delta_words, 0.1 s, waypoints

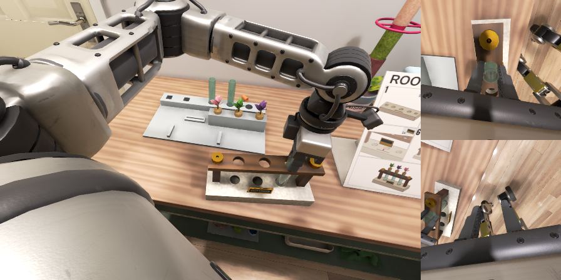R 319 249 86, 0 100 0, 51 0 -86, 36. L 187 348 240, 1 100 0, -32 0 -95, 24. Base. Head 40 49. Camera 480, 0 75 66, 100 0 0

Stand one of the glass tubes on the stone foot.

R away 1 L right 3 down 2 near 1 tipleft 1 close 2 B501500500 E497499
